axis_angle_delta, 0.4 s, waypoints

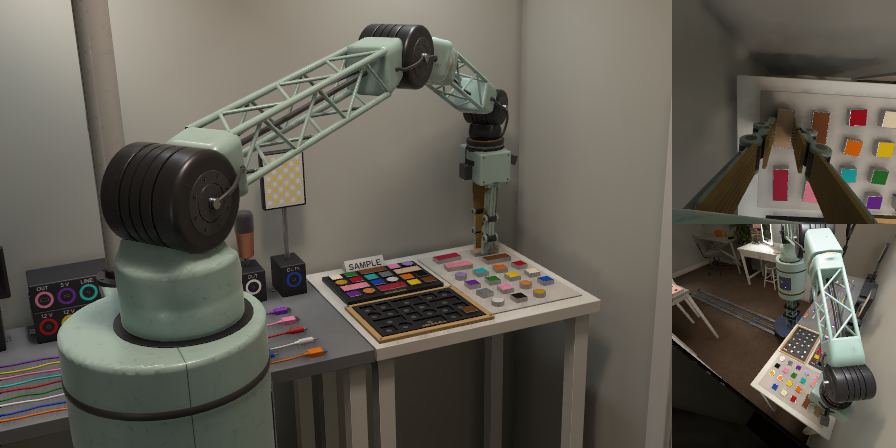R 902 638 34, 0 0 -100, -9 -100 0, 27. Base. Camera -183 -1168 795, 34 88 -32, 93 -37 -4

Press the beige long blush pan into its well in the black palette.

position: 0.0 0.0 0.7; rotation: 0.63 -0.78 0.05 0.1; gripper: 1.8
base: 0.0 0.0 0.0
